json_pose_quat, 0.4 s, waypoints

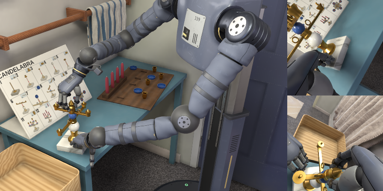R 547 -187 197, 0 0 -100, 96 29 0, 18, tips 14 28 124, 23 62 125, 6 61 125, -10 43 56, -22 42 51. L 527 -68 32, 12 -15 -98, -13 98 -17, 96, tips 15 12 123, 21 -106 124, 4 -106 125, -13 -107 122, -28 -104 102. Base. Camera 735 935 882, -36 -79 -49, -91 40 3
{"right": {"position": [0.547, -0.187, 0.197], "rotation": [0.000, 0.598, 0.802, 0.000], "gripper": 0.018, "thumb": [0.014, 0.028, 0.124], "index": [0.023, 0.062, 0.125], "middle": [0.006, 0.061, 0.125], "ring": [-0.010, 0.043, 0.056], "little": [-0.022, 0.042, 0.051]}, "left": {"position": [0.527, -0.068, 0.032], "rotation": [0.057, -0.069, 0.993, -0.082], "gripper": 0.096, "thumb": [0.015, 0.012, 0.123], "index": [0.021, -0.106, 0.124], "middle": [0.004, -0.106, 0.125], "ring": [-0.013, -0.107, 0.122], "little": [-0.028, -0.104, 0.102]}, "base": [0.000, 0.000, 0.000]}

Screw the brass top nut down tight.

{"right": {"position": [0.548, -0.186, 0.197], "rotation": [-0.001, 0.649, 0.761, 0.001], "gripper": 0.003, "thumb": [0.023, 0.051, 0.117], "index": [0.021, 0.051, 0.121], "middle": [0.005, 0.052, 0.121], "little": [-0.021, 0.041, 0.052]}, "left": {"position": [0.526, -0.066, 0.029], "rotation": [0.054, -0.068, 0.993, -0.075], "middle": [0.005, -0.103, 0.126]}}
